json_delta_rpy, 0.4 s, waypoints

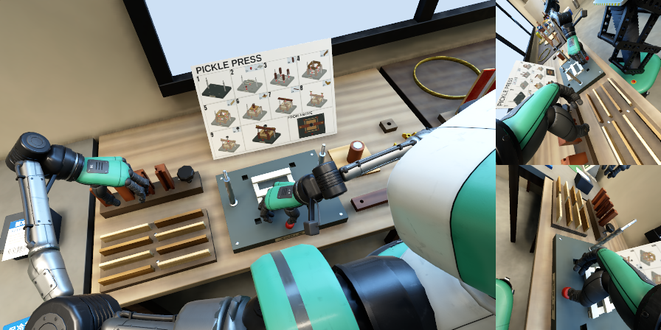R 332 137 58, 0 -1 -100, 51 86 -1, 36, tips 15 20 124, 24 71 125, 6 71 125, -10 40 66, -21 39 59. L 419 475 199, 0 1 -100, 2 100 1, 41, tips 15 -19 125, 24 -75 125, 7 -75 125, -10 -40 66, -21 -39 59. Base. Camera -9 238 796, 58 -7 -81, -25 -96 -10

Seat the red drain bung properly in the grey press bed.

{"right": {"position": {"x": 3.9, "y": 4.0, "z": -5.4}, "rotation": {"roll": 0.3, "pitch": -0.4, "yaw": 3.7}, "grip": 0.22, "thumb": {"thumb_x": 0.0, "thumb_y": 7.6, "thumb_z": -0.3}, "index": {"index_x": 0.0, "index_y": 0.1, "index_z": 0.0}, "middle": {"middle_x": 0.0, "middle_y": -0.1, "middle_z": 0.0}, "ring": {"ring_x": 0.0, "ring_y": 0.1, "ring_z": -0.3}, "little": {"little_x": 0.2, "little_y": 0.0, "little_z": 0.0}}, "left": {"position": {"x": 0.8, "y": 0.4, "z": -0.4}, "grip": 0.42, "thumb": {"thumb_x": 0.0, "thumb_y": -0.7, "thumb_z": -0.2}, "index": {"index_x": 0.1, "index_y": 0.7, "index_z": 0.2}, "middle": {"middle_x": -0.3, "middle_y": 0.7, "middle_z": 0.0}, "ring": {"ring_x": -0.5, "ring_y": -0.1, "ring_z": 0.0}, "little": {"little_x": 0.3, "little_y": 0.0, "little_z": 0.0}}}
